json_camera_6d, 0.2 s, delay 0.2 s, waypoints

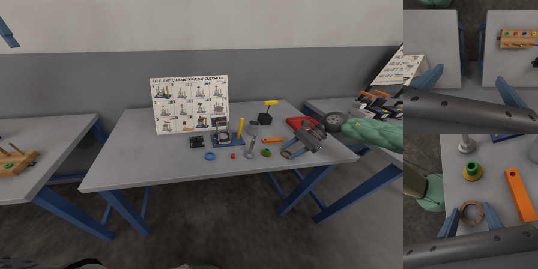R 410 84 641, -64 64 43, -13 -64 76, 48. L -601 -266 388, 0 76 65, -99 -7 8, 110. Base. Camera 497, 0 -76 -65
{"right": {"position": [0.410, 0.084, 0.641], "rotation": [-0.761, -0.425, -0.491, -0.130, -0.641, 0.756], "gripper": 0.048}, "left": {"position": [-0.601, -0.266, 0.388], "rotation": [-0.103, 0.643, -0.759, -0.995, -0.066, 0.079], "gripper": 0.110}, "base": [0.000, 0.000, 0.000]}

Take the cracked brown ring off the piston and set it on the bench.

{"right": {"position": [0.410, 0.086, 0.641], "rotation": [-0.758, -0.425, -0.494, -0.129, -0.645, 0.753], "gripper": 0.069}, "left": {"position": [-0.601, -0.266, 0.389], "rotation": [-0.103, 0.643, -0.759, -0.995, -0.066, 0.079], "gripper": 0.110}, "base": [0.000, 0.000, 0.000]}
